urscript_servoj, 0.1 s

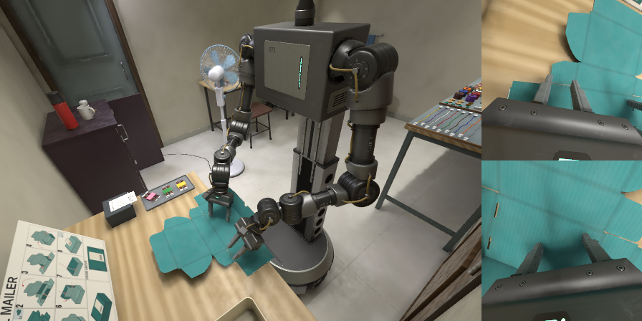R joints 13 2 -37 80 -20 -68 25, 473 -20 817, 30 19 -94, 53 -85 0, 76. L joints 1 15 -26 94 -4 -46 35, 515 173 848, 65 -18 -74, -8 -98 17, 36. Torso joints 929. Base. Camera 690 583 1584, -41 -69 -60, -83 56 -8
servoj([0.2220, 0.0349, -0.6459, 1.4025, -0.3414, -1.1824, 0.4372]) # right
rq_move(79) # right
servoj([0.0147, 0.2580, -0.4504, 1.6321, -0.0763, -0.8083, 0.6074]) # left
rq_move(172) # left
set_torso([0.929])
set_base([0.000, 0.000, 0.0000])

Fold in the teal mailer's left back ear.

servoj([0.2242, 0.0340, -0.6461, 1.3793, -0.3457, -1.1698, 0.4316]) # right
servoj([0.1235, 0.2195, -0.2762, 1.5340, -0.5247, -0.9018, 0.8463]) # left
rq_move(162) # left
set_base([0.000, 0.000, -0.0004])
